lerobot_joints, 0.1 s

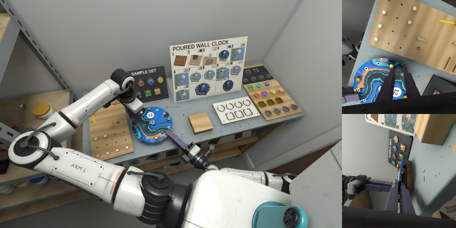R joints 48 0 -104 92 -56 -35 15, 336 309 42, 39 92 0, 0 0 -100, 6. L joints 49 99 -47 114 -84 89 -5, 328 481 82, 0 0 -100, 38 92 1, 24. Torso joints 347. Base. Camera 23 207 744, 51 16 -85, 36 -93 4
{"right_j1.pos": 48.0, "right_j2.pos": -0.2, "right_j3.pos": -103.7, "right_j4.pos": 92.2, "right_j5.pos": -55.5, "right_j6.pos": -34.9, "right_j7.pos": 15.0, "right_grip.pos": 5, "left_j1.pos": 48.7, "left_j2.pos": 98.8, "left_j3.pos": -47.3, "left_j4.pos": 113.8, "left_j5.pos": -84.3, "left_j6.pos": 89.0, "left_j7.pos": -5.2, "left_grip.pos": 18, "t1.pos": 346.7, "forward.pos": 0.0, "left.pos": 0.0, "turn_left.pos": 0.0}

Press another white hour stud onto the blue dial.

{"right_j1.pos": 48.2, "right_j2.pos": -0.3, "right_j3.pos": -103.7, "right_j4.pos": 92.3, "right_j5.pos": -55.2, "right_j6.pos": -35.0, "right_j7.pos": 14.8, "right_grip.pos": 0, "left_j1.pos": 49.8, "left_j2.pos": 110.3, "left_j3.pos": -53.0, "left_j4.pos": 122.7, "left_j5.pos": -80.0, "left_j6.pos": 81.8, "left_j7.pos": -6.3, "left_grip.pos": 18, "t1.pos": 345.6, "forward.pos": 0.0, "left.pos": 0.0, "turn_left.pos": 0.0}
